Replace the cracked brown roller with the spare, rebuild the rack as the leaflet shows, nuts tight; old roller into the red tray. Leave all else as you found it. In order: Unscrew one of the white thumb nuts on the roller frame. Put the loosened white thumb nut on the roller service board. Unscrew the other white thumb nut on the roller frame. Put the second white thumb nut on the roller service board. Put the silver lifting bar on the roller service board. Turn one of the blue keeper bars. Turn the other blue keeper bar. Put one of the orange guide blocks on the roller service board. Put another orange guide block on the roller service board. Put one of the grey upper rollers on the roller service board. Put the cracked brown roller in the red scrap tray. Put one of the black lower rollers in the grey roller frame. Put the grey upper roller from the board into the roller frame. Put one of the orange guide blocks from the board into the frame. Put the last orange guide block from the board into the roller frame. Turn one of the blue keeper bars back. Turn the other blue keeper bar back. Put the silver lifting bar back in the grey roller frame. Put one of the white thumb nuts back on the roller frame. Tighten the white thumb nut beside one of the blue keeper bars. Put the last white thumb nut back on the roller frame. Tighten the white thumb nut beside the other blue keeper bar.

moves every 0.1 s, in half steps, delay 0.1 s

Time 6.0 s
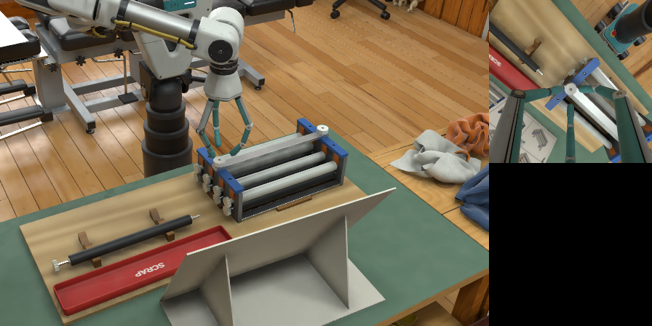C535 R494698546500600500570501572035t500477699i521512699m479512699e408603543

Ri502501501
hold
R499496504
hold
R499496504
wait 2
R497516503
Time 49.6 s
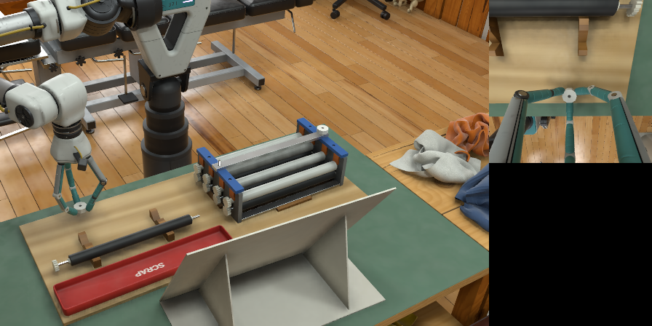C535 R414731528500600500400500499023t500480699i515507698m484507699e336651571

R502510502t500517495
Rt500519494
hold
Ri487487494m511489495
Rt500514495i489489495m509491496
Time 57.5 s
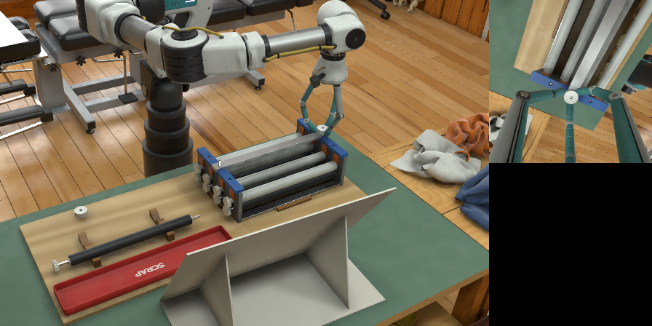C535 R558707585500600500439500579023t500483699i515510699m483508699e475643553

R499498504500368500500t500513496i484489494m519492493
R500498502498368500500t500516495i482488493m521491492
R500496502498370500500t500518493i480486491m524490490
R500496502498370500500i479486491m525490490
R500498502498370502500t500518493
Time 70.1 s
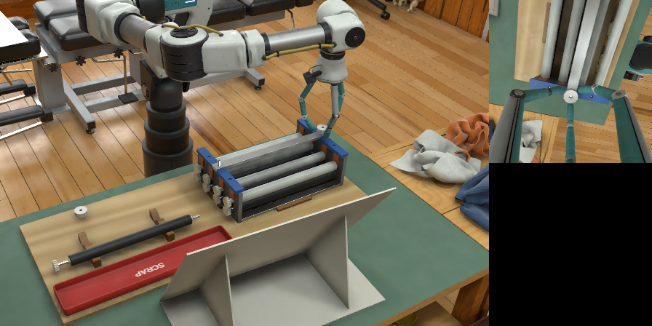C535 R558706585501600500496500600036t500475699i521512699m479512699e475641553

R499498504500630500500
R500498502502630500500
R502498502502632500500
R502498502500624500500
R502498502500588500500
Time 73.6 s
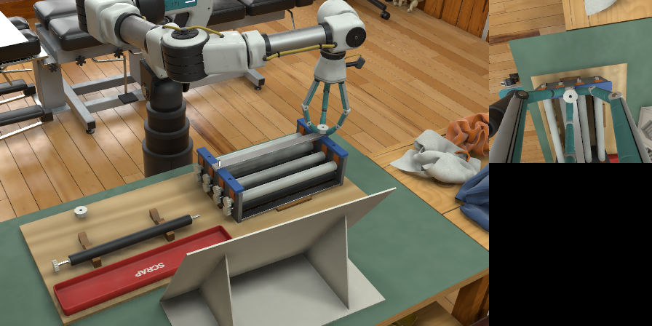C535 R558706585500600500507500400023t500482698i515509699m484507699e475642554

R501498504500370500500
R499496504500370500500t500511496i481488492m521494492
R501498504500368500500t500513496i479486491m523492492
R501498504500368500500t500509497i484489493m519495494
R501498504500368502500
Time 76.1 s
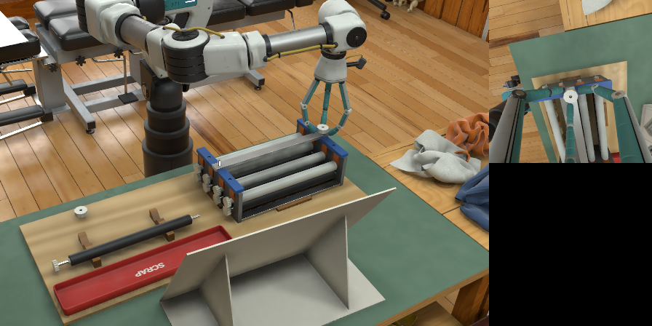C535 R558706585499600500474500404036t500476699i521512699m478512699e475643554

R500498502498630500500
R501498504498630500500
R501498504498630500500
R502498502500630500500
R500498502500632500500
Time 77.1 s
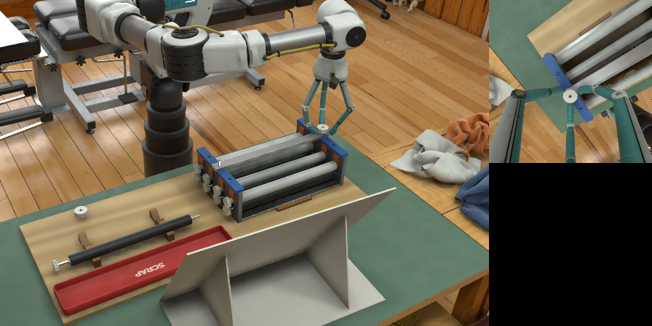C535 R558706585500600500427500568037t500475700i521513699m478512700e475642554

R500498502500630500500
R500498502500630500500
R500498502500630500500
R502498502500630500500
R502500502500630500500
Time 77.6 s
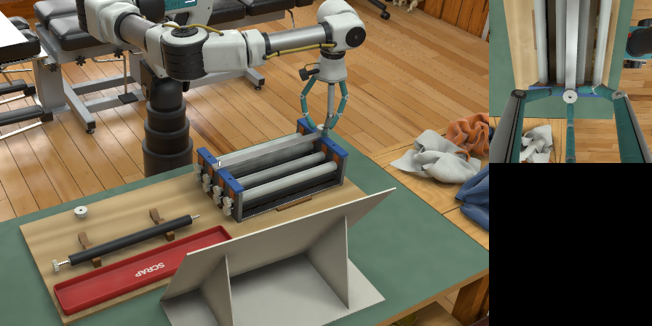C535 R558706585500600500505500600037t500475700i521513699m478512700e475641553

R502500502500632500500
R500498502500632502500
R500498502500624502500
R499498504500586500500
R499498504498544500500
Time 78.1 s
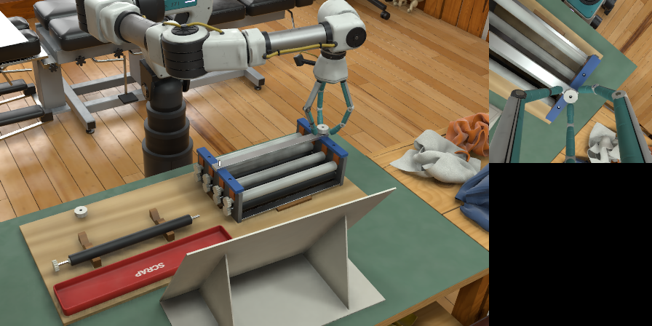C535 R558706585500600500587500548037t500475700i521513699m478512700e475640554

hold
R502498502
hold
Rt500503500i498499500m503499500
R502500502502498500500t500505500i496498500m504498500
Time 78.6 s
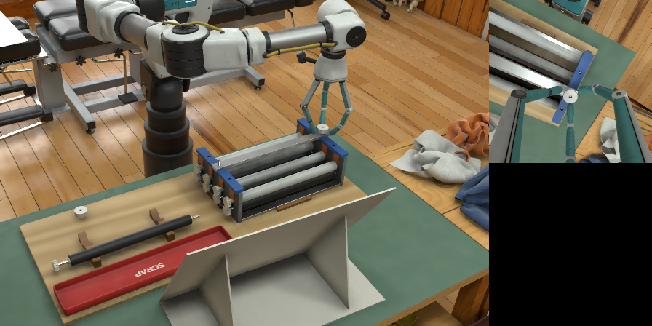C535 R558706585500600499590501543036t500476700i521512699m479512699e475640554

R502500502502488500500t500505500m504498500
R502500502502452500500t500505500i496498500m504497500
R502498502500410500500t500501500i496497500m504497500
R502498502500382498500i496497500m504498500
R501498504500372500500t500504499i497497499m505499499
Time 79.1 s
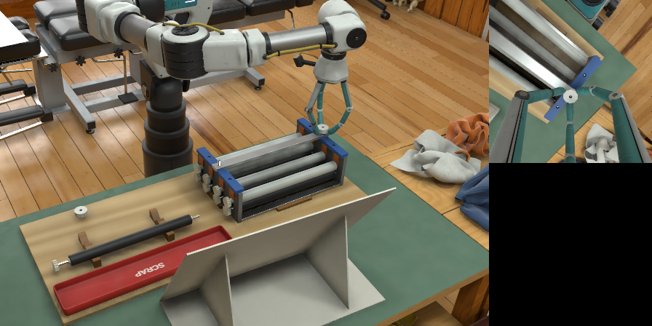C535 R558706585500600500564500577026t500480700i516510700m483508700e475641554

R499498504500370500500t500512496i489492495m513496495
R499498504500370500500t500516495i483489493m518493493
R499498504500370500500m518493493
R499498504500370498500i483488493m519493493
R499498504500368498500t500516495i481486492m522492492
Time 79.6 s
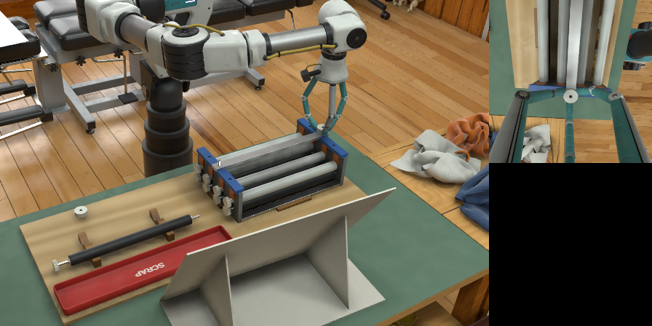C535 R558706585500600500473499596023t500482699i515510699m484507699e475641554

R500496502500368500500t500518494i478484490m524491491
R500496502500368500500t500519493i477484489m525490490
R500496502500370500500
R500496502500370498500t500515495i480485491m522493492
R500496502500370498500t500512497i485487494m518495494
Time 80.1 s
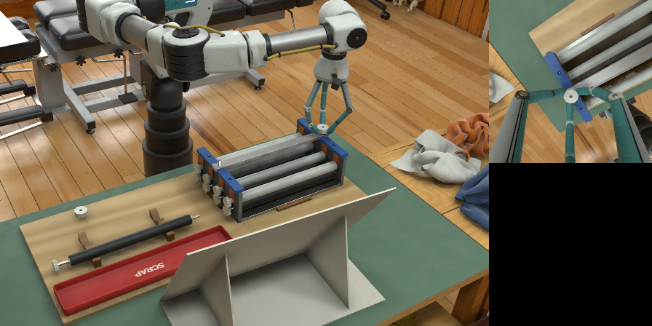C535 R558706585499600501405499531022t500483699i515510699m484507699e475642554

R500496502500370498500i484487493
R500498502500370500500m519494494
R500498500500370500500
R502498500500368500500t500514495i481485491m521493492
R502498500500368498500t500516495i479484491m524492491
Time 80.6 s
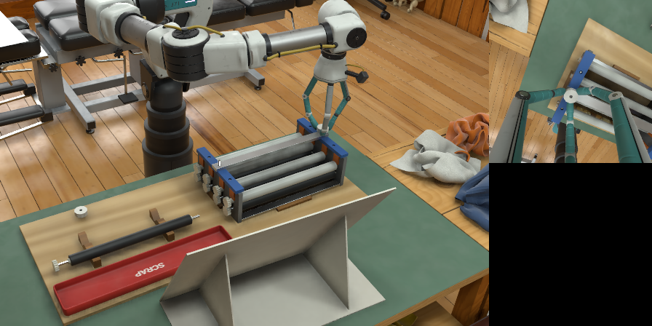C535 R558706585499600500421500439022t500483699i515510699m484508699e475642554

R502498500500370498500t500518493i477483489m527490489
R502496500500370498500t500517494
R502496500500370500500m527491489
R502496502500370500500
R503498503500370500500
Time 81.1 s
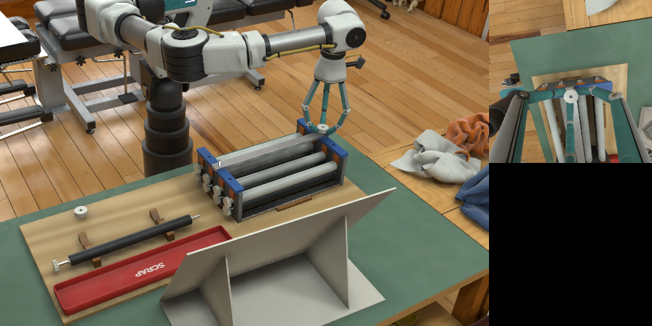C535 R558706585499600500507500400022t500483699i515510699m485508699e475642554

R503496503500370498500
R503496503500368498500
R503496503500368500500
R503496505500368500500
R503496505500370500500
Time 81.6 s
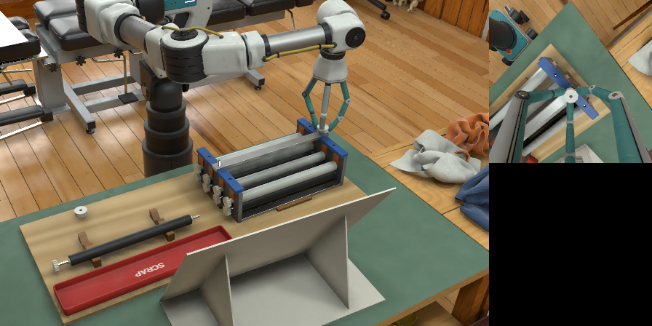C535 R558706585500600500581500442022t500483699i516510699m485508699e475643553

R503496505502378500500m526492490
R503496505502414500500
R503498507500454500500
hold
hold
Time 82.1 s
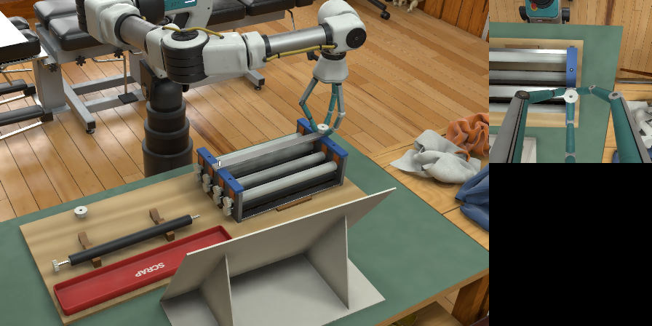C535 R558706585500600500600500505022t500483699i516509699m485508699e475643554

hold
R501496506500504500500t500513496i482488493m520494493
R501496506500514500500t500504499i494496498m507498498
R501496506500552500500t500499500i501500500m499500500
R503498507500594500500t500499500i501501500m499500500
R501498506500626500500t500499500i501501500m498501500
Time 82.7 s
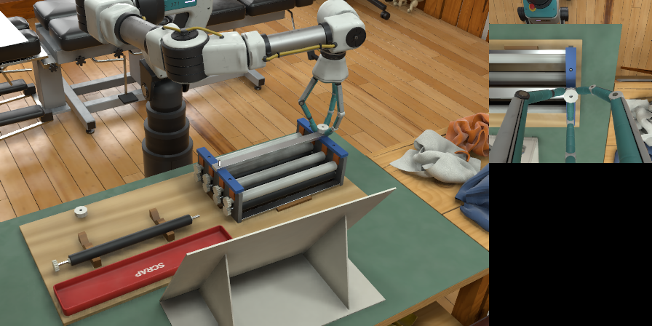C535 R558706585500600500599500490025t500481699i518510699m484509699e475642554

R501498504500638500500t500498500i501502500
R501498504500638500500t500496500i503502500m496502500
R502498502500638500500t500496500m495503500
R500498502500638500500i502501500m496502500e502508500
R500498502500640500500m499501500
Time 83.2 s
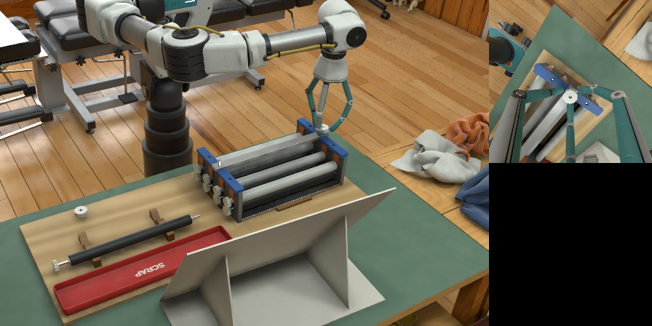C535 R558706585500600500553500415034t500476699i520512699m480511699e475642554

R500500502500638500500i501500500
R500500502500638500500
R500498502500638500500
R500498502500640502500
R502498502498638502500
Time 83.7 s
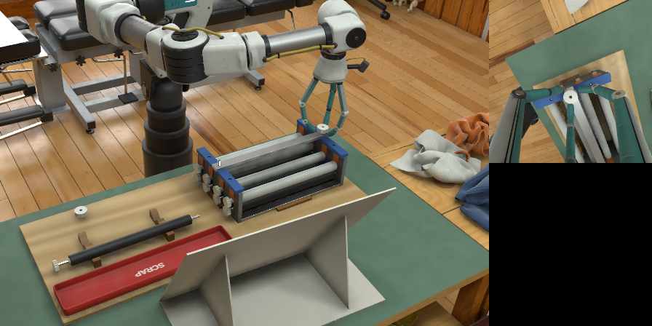C535 R558706585500600501454501411036t500476699i521512699m478513699e475643554

R501498504498638502500
R501498504498638500500
R499498504500638500500
R500498502500638500500
R502498502500638500500
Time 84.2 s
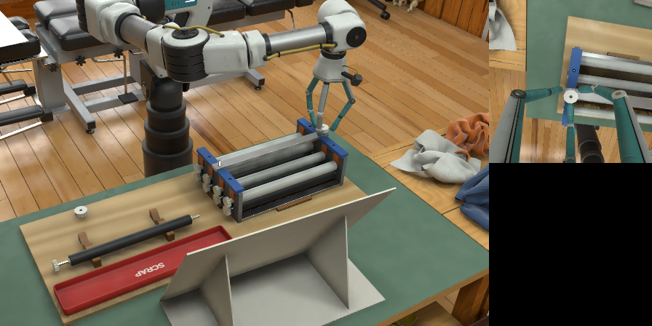C535 R558706585500600500400500505036t500476699i521512699m478513699e475642554

R502498502500640500500
R500498502500640500500
R500498502500638502500
R500498502500638502500
R501498504500638502500
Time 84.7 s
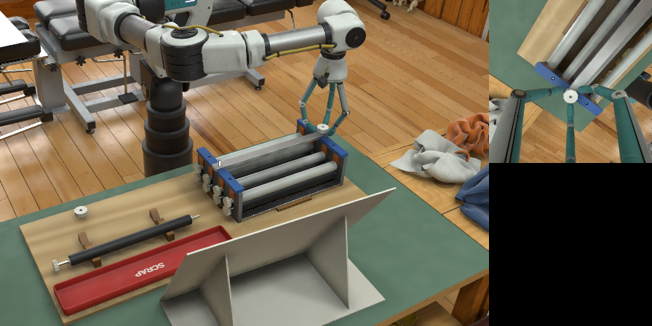C535 R558706585500600501454499589036t500476699i521512699m478513699e475641554

R501500504498638502500
R502498502498638500500
R502498502500638500500
R500498502500640500500
R500498502500632500500
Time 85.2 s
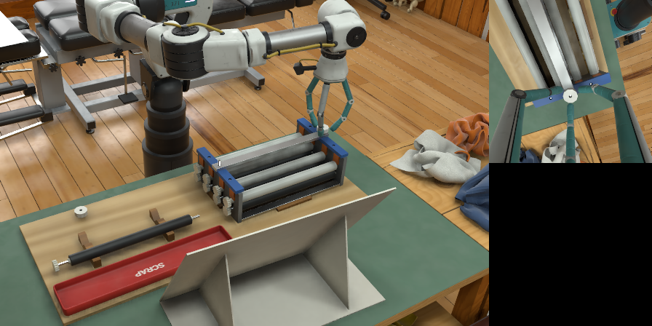C535 R558706585500600500543500590036t500476699i521512699m478513699e475641554

R500498502500592502500
R501498504500548500500
hold
hold
hold
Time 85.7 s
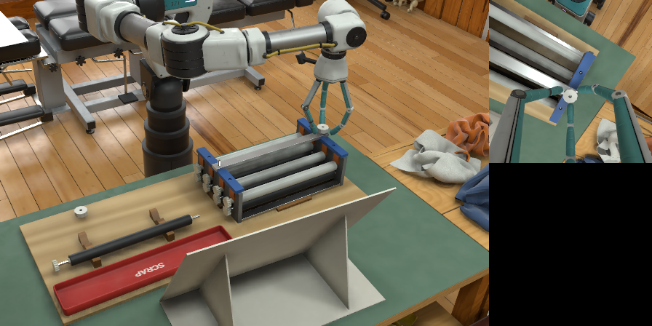C535 R558706585500600500588500548036t500476699i521512699m478513699e475640554

R500498502500496500500t500502500i498499500m502499500
R498498502500486502500t500504500i496498500m504497500
R498498502500448502500t500504500i496498500
R499498504500408500500t500504500i496498500m504498500
R501498504500378500500t500504500i496498500m504498500
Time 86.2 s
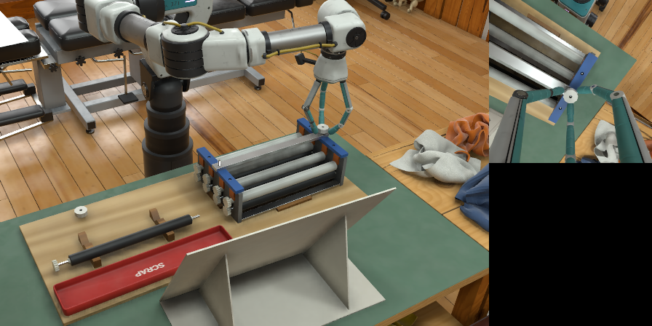C535 R558706585499600500583500556029t500479699i518510699m481510699e475640554

R500498502500368500500t500504500i500499500m500501500
R500498502500364500500t500504499i495496498m505497498
R502498502500364500500t500510496i486491494m515492494
R501498504500364500500t500517493i477487490m524487490
R501498504500364500500t500518494i477487491m526487490
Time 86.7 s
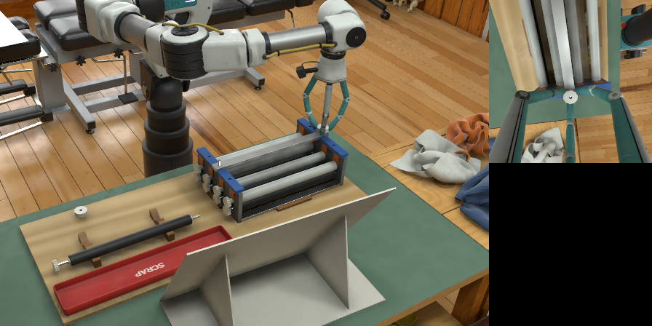C535 R558706585499600500502500600024t500482699i515509699m483509699e475641554

R501496504500364500500t500517494i478488491
R501496504500364500500m525487490
R501496504500364500500i478489491
R501496504500364500500
R501496504500364500500
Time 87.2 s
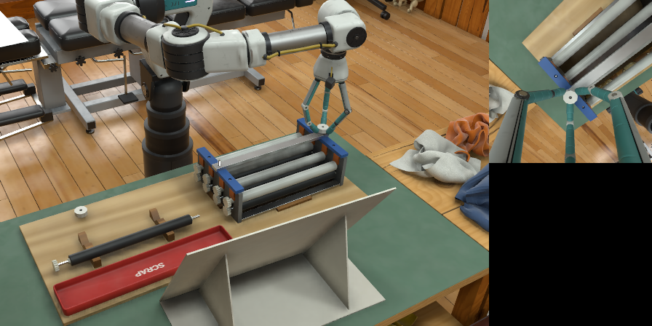C535 R558706585499600500411500546022t500483698i515508698m483509699e475641554

R499496506502364500500
R499496506502364500500
R499496506502364500500
R499496504500364500500i477490491
R497496503500364500500
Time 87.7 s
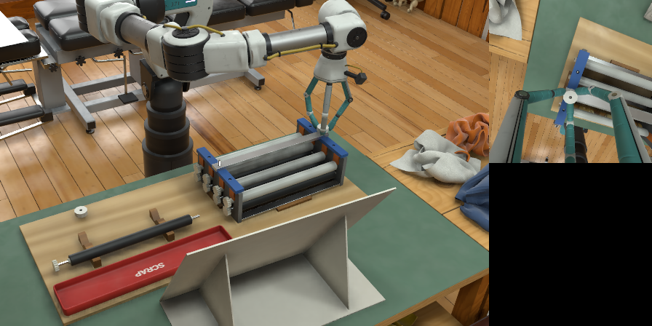C535 R558706585499600500414500448022t500483698i515508698m484509699e475642554

R497496503500364500500
R497496503500364500500
R497496503500364500500
R498496502502364500500
R498496502502364500500
